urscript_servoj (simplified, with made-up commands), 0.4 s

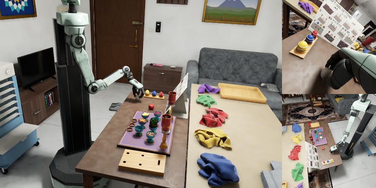R joints -96 10 104 -32 -92 52, 121 522 836, 0 0 -100, 80 60 1, 32, tips 19 29 149, 31 80 150, 8 80 150, -13 50 70. Torso joints 645. Base. Camera 1737 -414 1642, -79 47 -39, 50 87 5
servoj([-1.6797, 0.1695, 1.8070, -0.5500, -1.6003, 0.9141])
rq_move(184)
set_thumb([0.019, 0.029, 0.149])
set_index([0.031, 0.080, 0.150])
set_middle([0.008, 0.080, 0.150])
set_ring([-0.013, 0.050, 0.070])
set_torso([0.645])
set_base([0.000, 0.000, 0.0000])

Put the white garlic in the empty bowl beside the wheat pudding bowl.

servoj([-1.4966, 0.1057, 2.0080, -0.4769, -1.6416, 0.7040])
rq_move(217)
set_thumb([0.020, 0.042, 0.146])
set_index([0.030, 0.073, 0.149])
set_middle([0.008, 0.074, 0.148])
set_ring([-0.013, 0.051, 0.068])
set_base([0.000, 0.000, -0.0003])
